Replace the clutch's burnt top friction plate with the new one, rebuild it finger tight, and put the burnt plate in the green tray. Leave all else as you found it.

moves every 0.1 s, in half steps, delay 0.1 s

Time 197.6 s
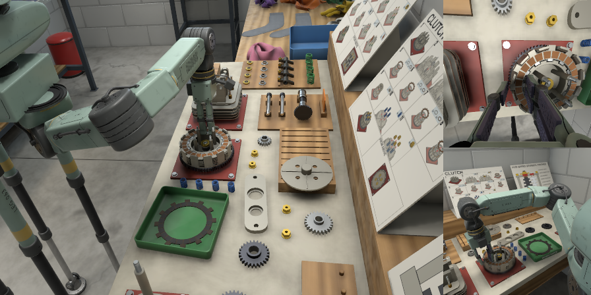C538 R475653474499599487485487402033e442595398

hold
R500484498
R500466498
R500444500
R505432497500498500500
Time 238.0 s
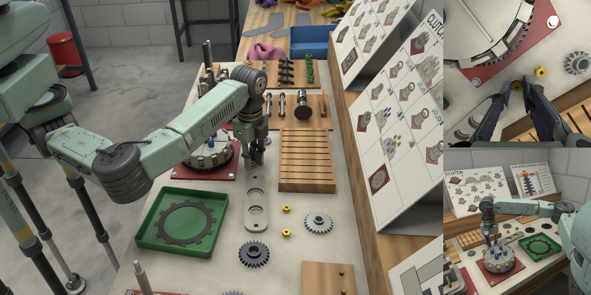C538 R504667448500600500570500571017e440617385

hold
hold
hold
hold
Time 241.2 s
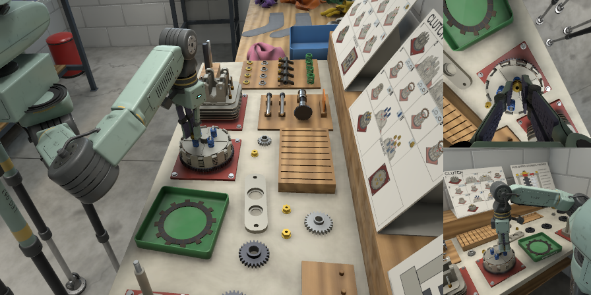C538 R466643454500600500424500565016e426607377

hold
R500502500500548500500
R500502500500598500500e473450501
R500502500500616500500
R500502500500618500500
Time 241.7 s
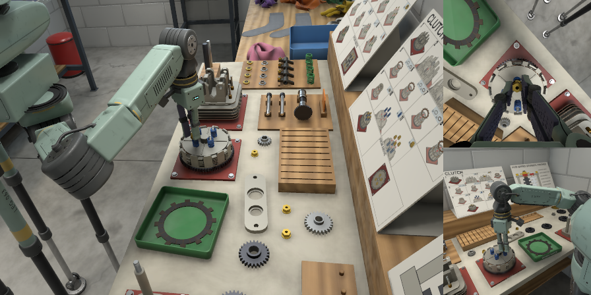C538 R466643454500600500451500587016e424602377

R500502500500620500500e483470504
R500502500500620500500e498500500
R500502500500618500500e502506499
R500502500500618500500e498498500
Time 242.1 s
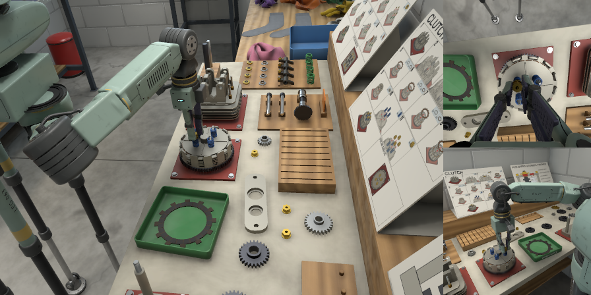C538 R466643454500600500545500589016e420596378

R500502500500620500500e499502498
R500502498500620500500e500506498
R500502498500618500500e498500500
R500502498500618500500e499500498
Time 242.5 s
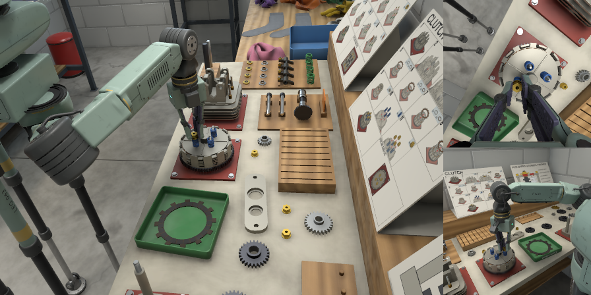C538 R466643454500600500595500533016e420596378

R500502498500618500500e501506496
R500502498500620500500e499502498
R498502500500618500500e496498499
R498502500500618500500e500504498
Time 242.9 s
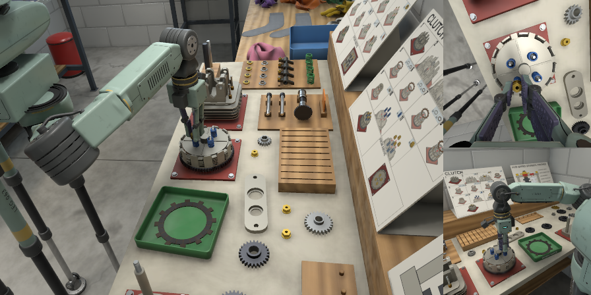C538 R467643454500600500586500448016e420595378

R498502500500618500500e502504499
R498502500500618500500e498498500
R498502500500618500500e500500500
R498502500500616500500e504506501
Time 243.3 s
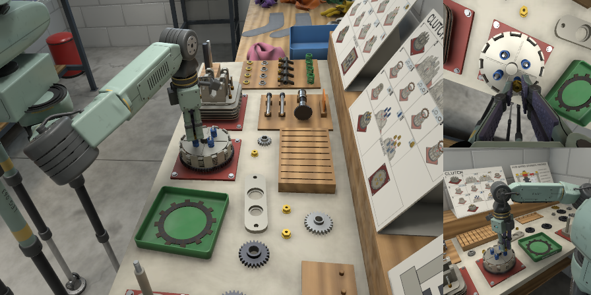C538 R467643454500600500514500401016e420595378

R498500500500620500500e500500500
R498500500500618500500e500498502
R498500500500620500500e504504501
R500500502500616500500e497492503
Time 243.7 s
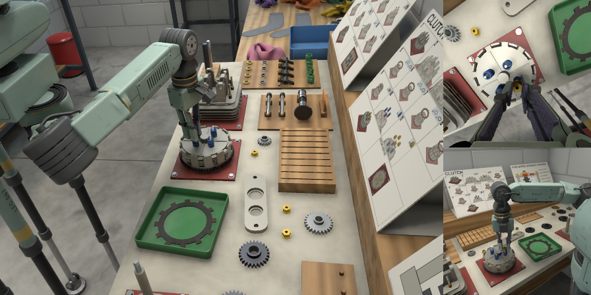C538 R467643454500600500426500433016e420596378

R500500502500620500500e497490503
R500500502500610500500e493484504
R500500502500568500500
R500500502500524500500
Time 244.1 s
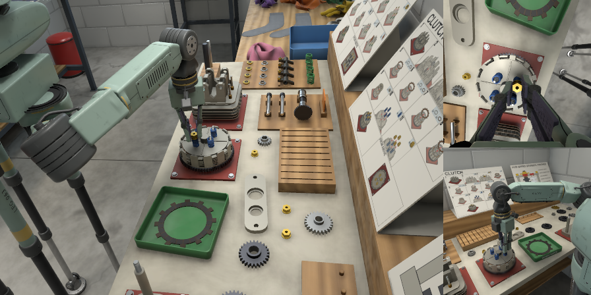C538 R466643454500600500400500508016e418592378

hold
R500500502500500500500
hold
R500500502500492500510
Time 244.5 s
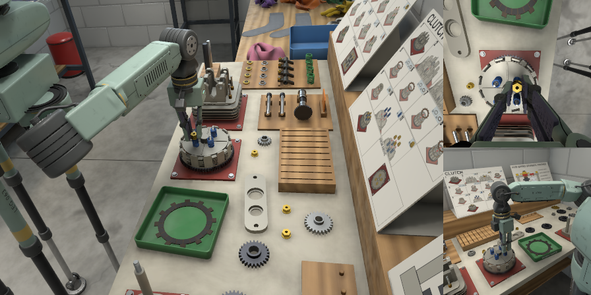C538 R466643454500600499401500513016e418592378

R500500502500450500507
R500500502500406500500
R500500500500386502500e537564491
R500500500500384500500e530554495
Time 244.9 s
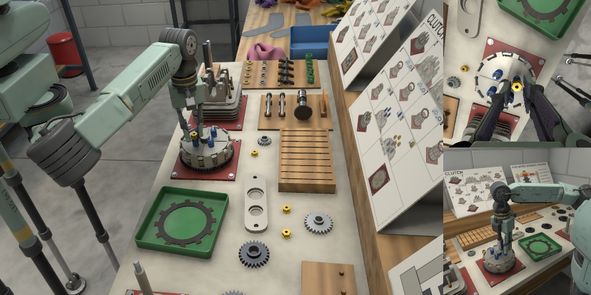C538 R466643454500600500409500459023e422600377

R500502500500382500500e515528498
R500500500500384500500e498498500
R500500500500382500500e502504500
R500500500500380500500e502504500
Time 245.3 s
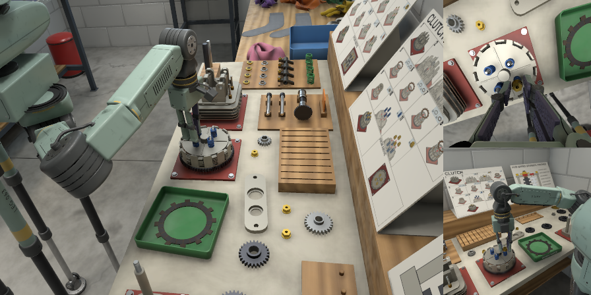C538 R466643454500600500472500404023e424604377

R500500500500382500500e498498500
R500500500500384500500e502502500
R500500500500382500500e500500500
R502500500500384500500e498496500
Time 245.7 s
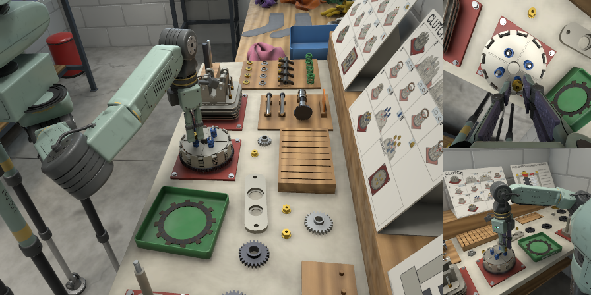C538 R466643454500600500556500417023e424604377

R500500500500382500500e498498500
R500500500500382500500e498498500
R500500500500382500500e500500500
R500500500500382500500e502506499
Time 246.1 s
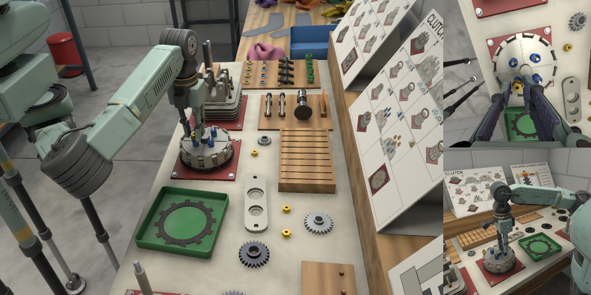C538 R466643454500600500599500488023e424603377

R500500500500382500500e500500500
R500500500500384500500e496492501
R500500500500382500500e502502500
R500500500500382500500e502502500
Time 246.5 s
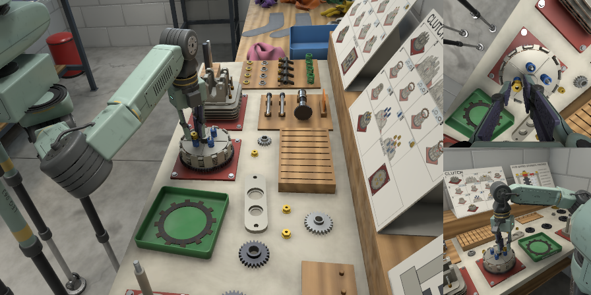C538 R466643454500600500580500560023e424603377

R500500500500382500500e500498500
R500500500500384500500e502502500
R500500500500384500500e500500500
R500500500500392500477e504506501
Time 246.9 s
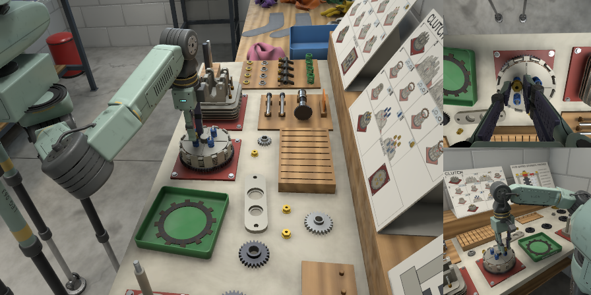C538 R466643454500600500506500600023e425604377

R500500500500430500500
R500500500500474500500
hold
hold
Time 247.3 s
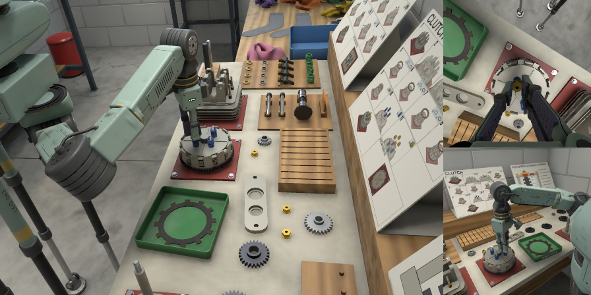C538 R466643454500600500464500593017e425605377

R500500500
hold
hold
R500500500500508500500
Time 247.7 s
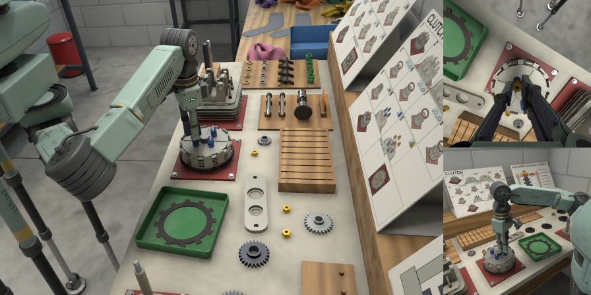C538 R466643454500600500465500593016e425605377

R500500500500550500500
R500500500500594500500
R500500500500616500500e466438506
R500500500500620500500e478460505
